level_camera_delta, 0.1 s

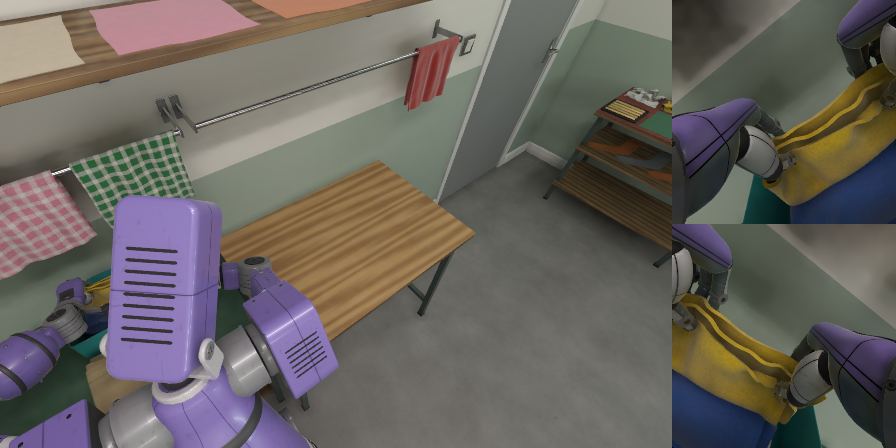R -626 916 586, -29 90 34, -58 -44 68, 6, tips 14 40 123, 15 61 125, 3 60 125, -13 57 122. L -739 916 501, -25 90 36, 51 44 -74, 0, tips 21 -44 122, 24 -62 126, 4 -56 124, -12 -53 122. Base. Camera 1052, 2 75 66, 100 -2 0

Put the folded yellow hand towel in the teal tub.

R504513495494500494494t505533482i505476490m501490496r500499499 L503513495494500495499t500470483i496526489m501509495r500499500
